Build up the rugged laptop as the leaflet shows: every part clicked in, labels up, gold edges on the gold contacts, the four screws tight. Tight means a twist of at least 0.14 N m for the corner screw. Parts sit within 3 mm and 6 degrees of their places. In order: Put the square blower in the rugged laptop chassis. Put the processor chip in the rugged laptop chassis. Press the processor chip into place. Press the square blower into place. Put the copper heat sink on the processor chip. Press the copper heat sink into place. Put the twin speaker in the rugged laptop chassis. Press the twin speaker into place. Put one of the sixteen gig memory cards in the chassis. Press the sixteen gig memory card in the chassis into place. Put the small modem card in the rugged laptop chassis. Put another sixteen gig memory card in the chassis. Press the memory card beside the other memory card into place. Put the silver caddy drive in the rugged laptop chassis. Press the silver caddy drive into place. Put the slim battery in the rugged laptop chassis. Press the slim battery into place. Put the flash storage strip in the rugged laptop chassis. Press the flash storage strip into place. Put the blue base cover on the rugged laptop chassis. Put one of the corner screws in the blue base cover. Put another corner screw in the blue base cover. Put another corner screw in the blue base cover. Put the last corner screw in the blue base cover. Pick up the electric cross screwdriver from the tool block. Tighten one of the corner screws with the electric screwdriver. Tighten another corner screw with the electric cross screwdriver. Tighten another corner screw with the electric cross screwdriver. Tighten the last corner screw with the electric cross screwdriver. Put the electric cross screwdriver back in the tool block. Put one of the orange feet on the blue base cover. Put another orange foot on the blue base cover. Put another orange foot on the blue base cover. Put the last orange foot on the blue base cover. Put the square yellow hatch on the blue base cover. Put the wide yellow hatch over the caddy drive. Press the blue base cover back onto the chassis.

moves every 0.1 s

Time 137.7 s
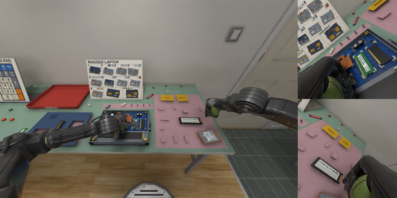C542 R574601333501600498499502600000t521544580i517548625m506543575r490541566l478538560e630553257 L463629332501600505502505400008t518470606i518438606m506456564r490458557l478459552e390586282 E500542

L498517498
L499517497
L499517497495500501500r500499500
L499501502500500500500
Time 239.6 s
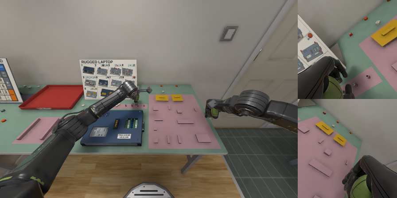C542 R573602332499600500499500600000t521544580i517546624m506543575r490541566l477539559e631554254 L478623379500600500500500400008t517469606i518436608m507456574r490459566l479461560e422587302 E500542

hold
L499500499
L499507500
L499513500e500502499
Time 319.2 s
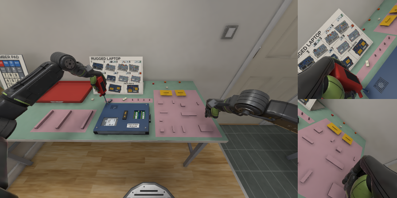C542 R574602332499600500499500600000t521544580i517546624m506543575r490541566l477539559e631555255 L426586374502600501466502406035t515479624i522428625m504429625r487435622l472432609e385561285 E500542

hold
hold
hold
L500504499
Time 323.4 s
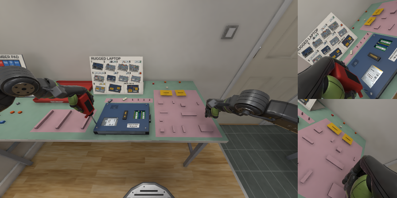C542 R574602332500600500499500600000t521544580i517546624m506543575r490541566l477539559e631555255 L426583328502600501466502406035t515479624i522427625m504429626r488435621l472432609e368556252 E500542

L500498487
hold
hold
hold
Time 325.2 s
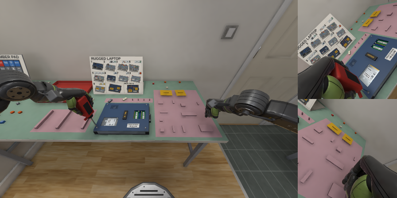C542 R574602332500600500499500600000t521544580i517546624m506543575r490541566l477539559e631555255 L426584327504600501465503406035t514479624i522428625m504428626r488435621l472432609e367556248 E500542

L501506499
L501505499
L501505499
hold
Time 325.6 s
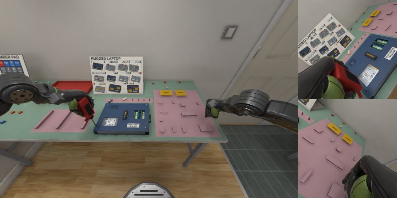C542 R574602332500600500499500600000t521544580i517546624m506543575r490541566l477539559e631555255 L426586328504600502465503406035t514479624i522428625m504429626r488435621l472432609e366556248 E500542

L500503500
hold
L500501500
L500501499
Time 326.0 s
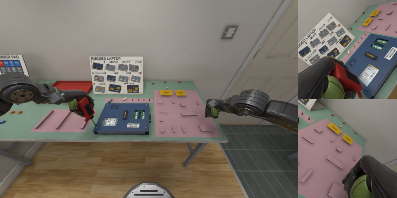C542 R574602332500600500499500600000t521544580i517546624m506543575r490541566l477539559e631555255 L426586327504600501465503406035t514479624i522428625m504429626r488435621l472432609e367556248 E500542

hold
hold
hold
hold
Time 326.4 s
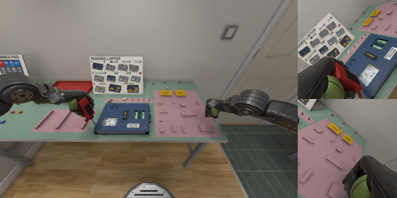C542 R574602332500600500499500600000t521544580i517546624m506543575r490541566l477539559e631555255 L426586327504600501465503406035t514479624i522428625m504429626r488435621l472432609e367556248 E500542

Lt501460485i499521494m501518493
hold
hold
hold
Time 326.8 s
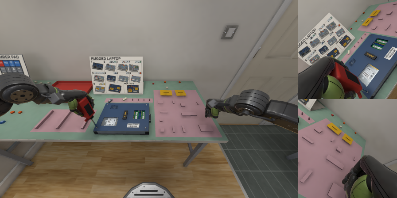C542 R574602332500600500499500600000t521544580i517546624m506543575r490541566l477539559e631555255 L426586327504600501465503406035t513479624i522428625m504429626r488435621l472432609e367556248 E500542

hold
L500502499
hold
L500503499
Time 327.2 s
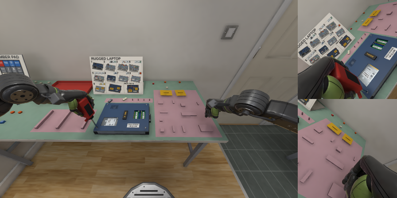C542 R574602332500600500499500600000t521544580i517546624m506543575r490541566l477539559e631555255 L426586327504600502465503406035t513479624i522428625m504429626r488435621l472432609e367556248 E500542

hold
L499504500
hold
hold
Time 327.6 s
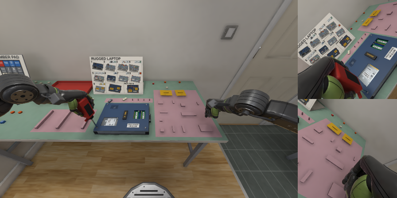C542 R574602332499600500499500600000t521544580i517546624m506543575r490541566l477539559e631555255 L426586328504600502465503406035t513479624i522428625m504429626r488435621l472432609e366556248 E500542

L500504499
hold
Lt503460484
hold
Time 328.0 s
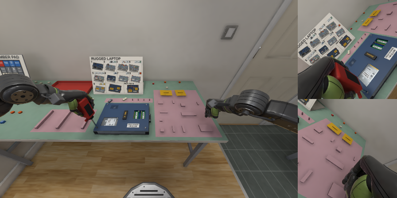C542 R574602332500600500499500600000t521544580i517546624m506543575r490541566l477539559e631555255 L426586328504600502465503406035t513479624i522428625m504429626r488435621l472432609e366556248 E500542

hold
hold
L500504500
hold
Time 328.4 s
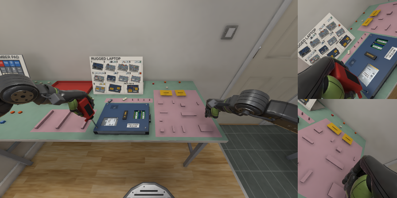C542 R574602332500600500499500600000t521544580i517546624m506543575r490541566l477539559e631555255 L426586328504600502465503406035t513479624i522428625m504429626r488435621l472432609e366556248 E500542

hold
hold
hold
L500504499
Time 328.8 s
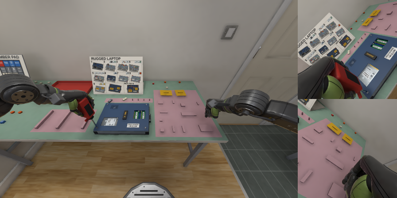C542 R574602332500600500499500600000t521544580i517546624m506543575r490541566l477539559e631555255 L426586328504600502465503406035t513479624i522428625m504429626r488435621l472432609e366556248 E500542

hold
hold
Lt504460485m500519492
hold
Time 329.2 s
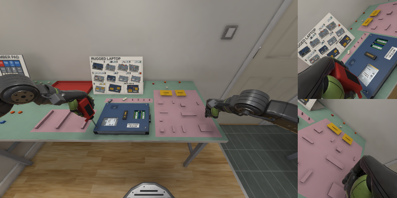C542 R574602332500600500499500600000t521544580i517546624m506543575r490541566l477539559e631555255 L426586328504600502465503406035t513479624i522428625m504429626r488435621l472432609e366556248 E500542

hold
hold
hold
hold
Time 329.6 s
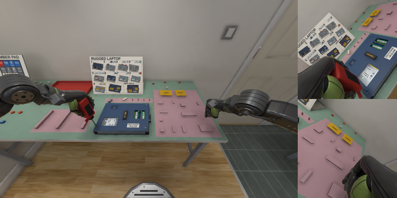C542 R574602332500600500499500600000t521544580i517546624m506543575r490541566l477539559e631555255 L426586328504600502465503406035t514479624i522428625m504429626r488435621l472432609e366556248 E500542

L500504500
hold
hold
hold
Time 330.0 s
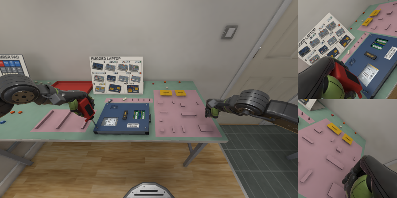C542 R574602332500600500499500600000t521544580i517546624m506543575r490541566l477539559e631555255 L426587328504600502465503406035t514479624i522428625m504429626r488435621l472432609e366556248 E500542

hold
L500504499
hold
hold
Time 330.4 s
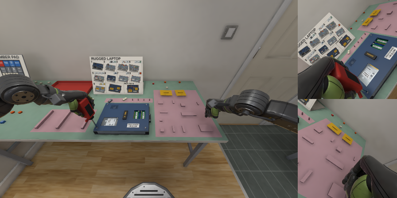C542 R574602332500600500499500600000t521544580i517546624m506543575r490541566l477539559e631555255 L426587328504600502466503406035t515479624i521428625m504429625r488435621l472432609e366556248 E500542

L500504499499500500500
Lt501460484i499521493r501501500
hold
Lt495460484i499523493r500496502
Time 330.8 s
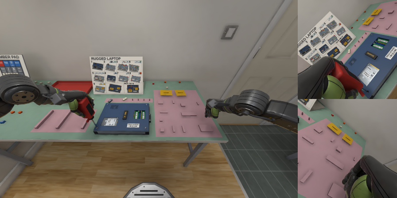C542 R574602332500600500499500600000t521544580i517546624m506543575r490541566l477539559e631555255 L426587328504600501467502406034t522479624i520427625m503431625r488437621l472432609e367556248 E500542

hold
L501502499t491461484m502516493
L501499499i502522494r499501499
L501496500500501500500
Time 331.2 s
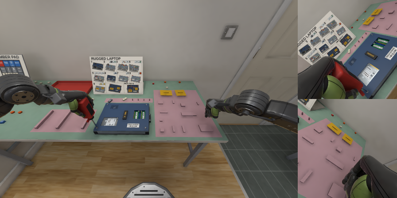C542 R574602332500600500499500600000t521544580i517546624m506543575r490541566l477539559e631555255 L426587327504600501468502405034t521478624i518427625m503431625r488434622l472432609e367556248 E500542

L501496500500496500500t490461484r500502499
L501495500501493500500t489461484r500502499
L501495500501491500500
L500494500500490500500
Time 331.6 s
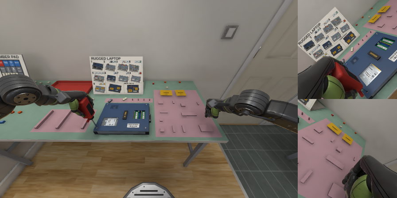C542 R574602332500600500499500600000t521544580i517546624m506543575r490541566l477539559e631555255 L426586327504600501479502402035t518479624i520427625m504430625r487435621l472432609e367556249 E500542

L500494500500491500500t491461484r501503499
L500492500501493501500
L500488500
L500486499
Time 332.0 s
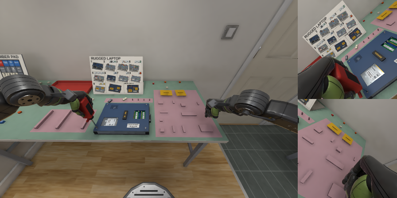C542 R574602332500600500499500600000t521544580i517546624m506543575r490541566l477539559e631555254 L426586327504600501490501401036t513479624i521428625m504429626r487434622l472432609e368557251 E500542

Lt506460484m501516495r500506498
hold
hold
hold
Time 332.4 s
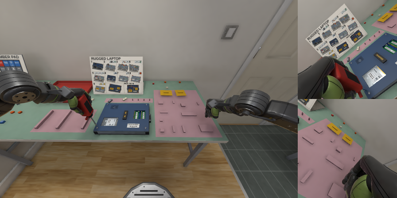C542 R574602332500600500499500600000t521544580i517546624m506543575r490541566l477539559e631555255 L426582327504600503489503401036t515479624i521428625m505429626r487436621l472432609e367556251 E500542

Lr501503500
hold
L500501499r501501500
L500502499t503460484r500499500
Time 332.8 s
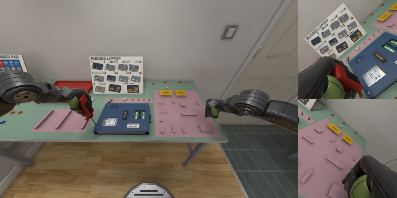C542 R574602332500600500499500600000t521544580i517546624m506543575r490541566l477539559e631555255 L426583327504600502489502401035t515479624i521428625m505429626r487436622l472432609e367556251 E500542

hold
Lr500501499
Lt503460484r501503499
Lr501504499
L504498499
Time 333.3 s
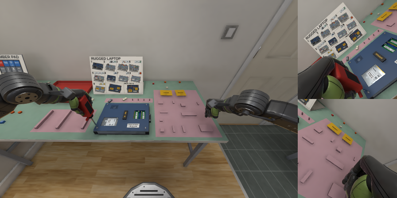C542 R574602332500600500499500600000t521544580i517546624m506543575r490541566l477539559e631555255 L426584328503600502489502401035t515479624i521428625m505428626r487435621l472432609e367557251 E500542

L522498499500502500500
L542497499500504500500
L553497500500505500500r500502500
L554497500500505500500
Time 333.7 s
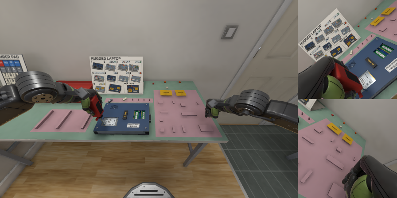C542 R574602332500600500499500600000t521544580i517546624m506543575r490541566l477539559e631555255 L441584328504600501484502401035t515479624i521428625m505428626r487435621l472432609e372560265 E500542

L554497499500506500500e526503548
L553497498500506500500t502460484r501500500e531502547
L552497498501505500500e535502545
L552497498501505499500e537502541
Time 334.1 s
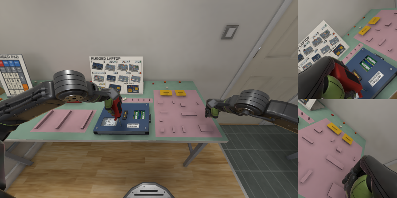C542 R574602332500600500499500600000t521544580i517546624m506543575r490541566l477539559e631555255 L464583327504600501476502403035t514479624i521428625m505428626r487434622l472432609e385562286 E500542

L552497498500505499500r501502499e540500538
L552497499500505500500e545498536
L553497499500505500500r500504499e545496532
L549497498501505500500
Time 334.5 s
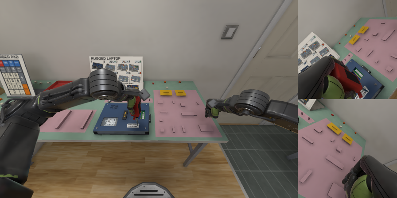C542 R574602332500600500499500600000t521544580i517546624m506543575r490541566l477539559e631555254 L487583327504600501469502405035t514479624i521428625m505428626r488434621l472432609e404561301 E500542

L530497498
L509498499500501499500r501502499
hold
hold
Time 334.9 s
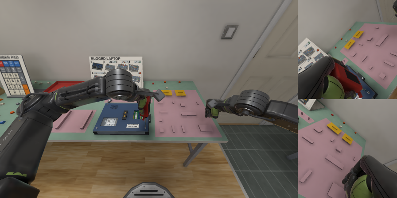C542 R573602332499600500499500600000t521544580i517546624m506543575r490541566l477539559e630555255 L495583327504600501466502406035t514479624i521428625m505428626r487435621l472432609e411560305 E500542

Lr501504499
hold
L499497499
L499495498
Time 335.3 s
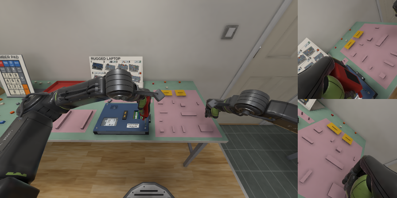C542 R573602332499600500499500600000t521544580i517546624m506543575r490541566l477539559e630555254 L495583327505600501466502406035t514479624i521428625m505428626r488435621l472432609e411560305 E500542

hold
hold
L498498499
hold
L499498499
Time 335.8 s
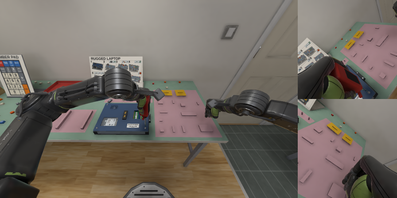C542 R573602332499600500499500600000t521544580i517546624m506543575r490541566l477539559e631555254 L494582327505600501466502406035t514479624i521428625m505428626r488435621l472432609e411560305 E500542

L499501498501500501500
L500505497502501501500
L500507497
L499507498
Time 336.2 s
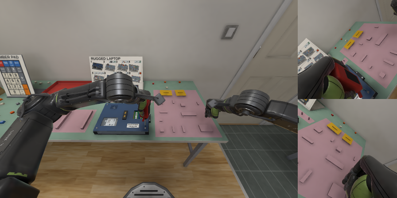C542 R573602332499600500499500600000t521544580i517546624m506543575r490541566l477539559e631555254 L495585326504600502465503406035t514479624i521428625m505428626r488435621l472432609e411561305 E500542

L499506499
L499505499
L499506499
L499505500
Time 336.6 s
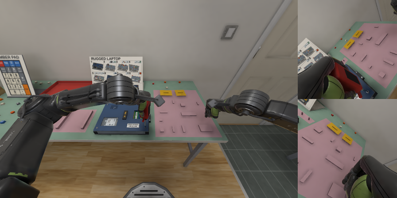C542 R574602332499600500499500600000t521544580i517546624m506543575r490541566l477539559e631555255 L495586327504600503465504406035t514479624i521428625m505428626r488435621l472432609e411562305 E500542

L499503500
L499502500
hold
L498501499m500517494r501502500
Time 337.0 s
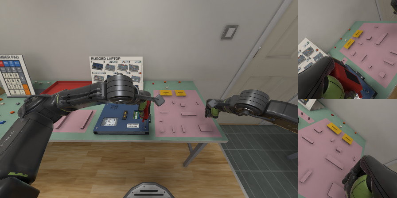C542 R573602332499600500499500600000t521544580i517546624m506543575r490541566l477539559e631555255 L495586327504600502465503406035t514479624i521428625m505428626r488435621l472432609e411562305 E500542

hold
hold
hold
hold
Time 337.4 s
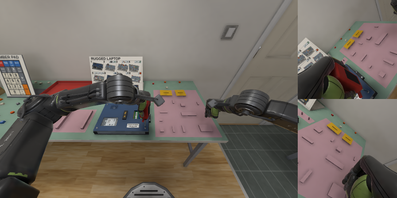C542 R573602332499600500499500600000t521544580i517546624m506543575r490541566l477539559e631555255 L495586327504600502465503406035t514479624i521428625m505428626r488435622l472432609e410562305 E500542

hold
hold
hold
hold
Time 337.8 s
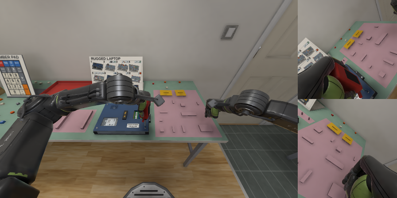C542 R573602332499600500499500600000t521544580i517546624m506543575r490541566l477539559e631555255 L495586327504600502465503406035t514479624i521428625m505428626r488435622l472432609e410562305 E500542

hold
hold
L499502499
hold
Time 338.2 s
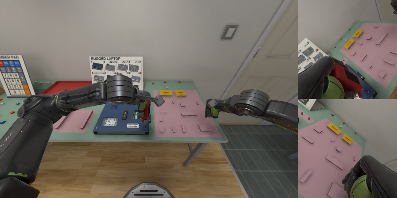C542 R573602332499600500499500600000t521544580i517546624m506543575r490541566l477539559e631555255 L495586327504600502465504406035t514479624i521428625m505428626r488435622l472432609e410562305 E500542

L499503499
hold
L499504499
hold
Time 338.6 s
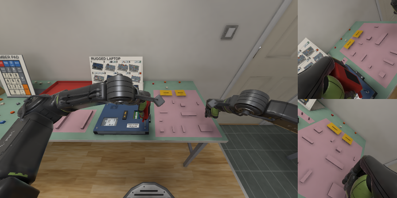C542 R573602332499600500499500600000t521544580i517546624m506543575r490541566l477539559e631555255 L495586327504600503465504406035t514479624i521428625m505428626r488435622l472432609e411562305 E500542

hold
hold
hold
hold
